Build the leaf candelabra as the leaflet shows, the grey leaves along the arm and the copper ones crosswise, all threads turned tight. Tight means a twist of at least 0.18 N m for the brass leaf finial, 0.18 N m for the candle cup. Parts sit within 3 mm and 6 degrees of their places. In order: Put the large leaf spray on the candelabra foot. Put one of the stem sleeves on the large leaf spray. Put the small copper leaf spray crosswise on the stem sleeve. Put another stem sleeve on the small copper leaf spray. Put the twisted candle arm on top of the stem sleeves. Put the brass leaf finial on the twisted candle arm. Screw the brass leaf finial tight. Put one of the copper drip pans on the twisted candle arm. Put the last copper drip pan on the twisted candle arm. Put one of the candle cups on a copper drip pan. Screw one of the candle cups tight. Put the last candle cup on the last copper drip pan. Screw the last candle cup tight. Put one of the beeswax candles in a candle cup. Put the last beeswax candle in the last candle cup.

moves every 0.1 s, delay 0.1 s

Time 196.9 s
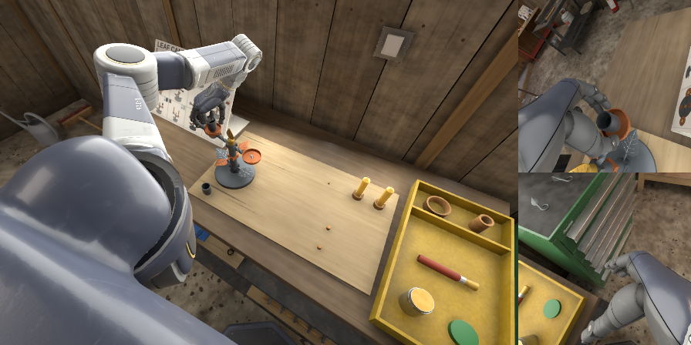C552 R620621212498572569588534467096t515488623i521606624m504606625r487607622l472604602e550634204 L464624399500600500594500534042t514482625i523424626m506424625r490460566l478461560e448557346 E541551

L500500498500466500500e529506507
L499499499500486500500
L499498499
hold
hold
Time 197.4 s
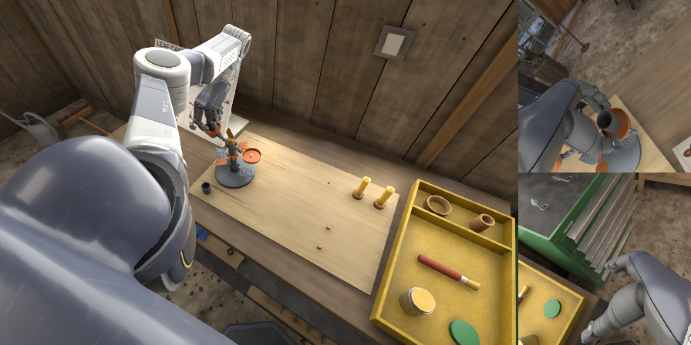C552 R620621212498572569588534467096t515488623i521606624m504606625r487607622l472604602e551634203 L464623399500600500567500574042t514482625i523424626m506424625r490460566l478461560e458559348 E541551

hold
L500500499
L499501499
hold
hold
L500499498t501499500i500502500m500501500
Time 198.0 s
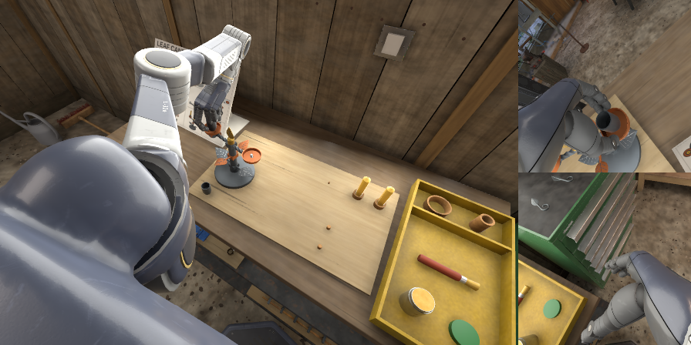C552 R620621212498572569588534467096t515488623i521606624m504606625r487607622l472604602e551634203 L464624400500600500567500574042t514482625i523424626m506424625r490460566l478461560e458560348 E541551

Lt501490500i500511500m500509500
Lt500487500i500514500m500512500
Lt500488500i500513500m500512500
Lt500500499i500505500m500505500
Lt500496498i499505498m500501499
Lt501490497i499506497m500503498r500500498l500500498
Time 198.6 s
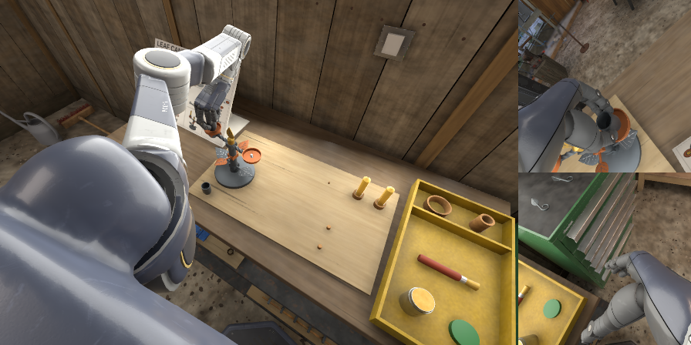C552 R620621212498572569588534467096t515488623i521606624m504606625r487607622l472604602e551634203 L464624399500600500567500574024t515474625i524435627m506435626r490460566l478461560e458560349 E541551

Lt501484496i499508497m500505497r500500497l501500497
hold
L500498499501512500500r500500497l501499497
L500498499501531500500i498509498r500500497
L499498499500544500500t501487497m500506498l500500498e472482493
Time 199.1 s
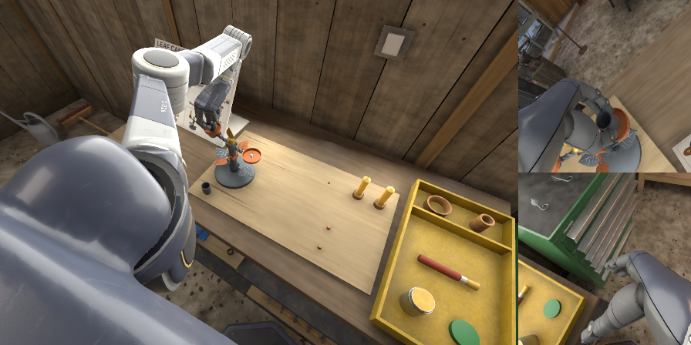C552 R620621212498572569588534467096t515488623i521606624m504606625r487607622l472604602e551634203 L464624399500600500572500569022t515472624i524435626m506434625r490460563l479461556e456559348 E541551

L499498499500550500500r500500497l500500498
L500499499500552500500e468477487
L500499499500553500500r500499497l500499498
L500499498500553500500e465480480
L500499498500553500500
